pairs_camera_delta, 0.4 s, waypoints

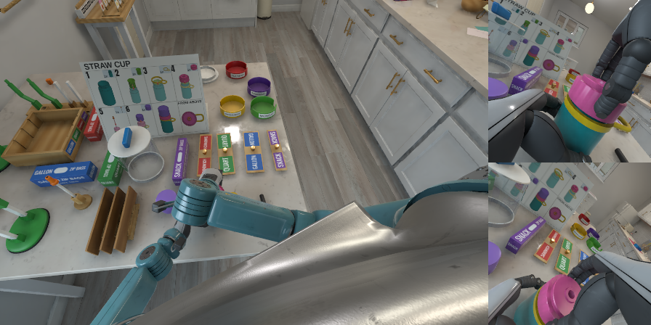R -89 93 611, 0 57 82, 14 -82 56, 69, tips 17 4 124, 21 89 125, 4 88 125. L -88 142 678, 86 -9 50, 38 76 -53, 63, tips 15 -10 125, 21 -87 126, 4 -89 125. Base. Camera 1569, 0 -57 -82

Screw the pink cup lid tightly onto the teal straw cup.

R: position x=-1 y=-4 z=-6 rotation rx=+0.0 ry=-11.2 rz=-16.0 grip=+17 thumb thumb_x=-1 thumb_y=-10 thumb_z=+0 index index_x=+0 index_y=+12 index_z=+0 middle middle_x=+0 middle_y=+11 middle_z=+0 | L: position x=+0 y=+0 z=+0 rotation rx=-0.1 ry=+0.0 rz=+0.0 grip=-15 thumb thumb_x=+5 thumb_y=-51 thumb_z=-17 index index_x=-1 index_y=+35 index_z=-7 middle middle_x=+0 middle_y=+21 middle_z=-4 | base forward=+0 left=+0 turn_left=+0.0
